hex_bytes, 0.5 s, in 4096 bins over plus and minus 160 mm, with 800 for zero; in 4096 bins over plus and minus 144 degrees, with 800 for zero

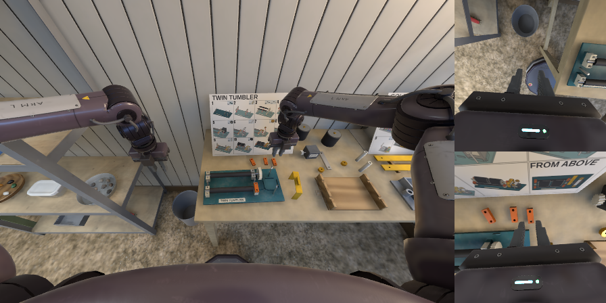R 236 553 449, 0 100 0, 100 0 9, 21. L -258 488 324, 0 100 0, 100 0 4, 30. Base. Head 0 50. Camera 625, 0 77 64, 100 0 0

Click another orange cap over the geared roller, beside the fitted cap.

805801919800800800CF6800800800800800800B95800800800800800
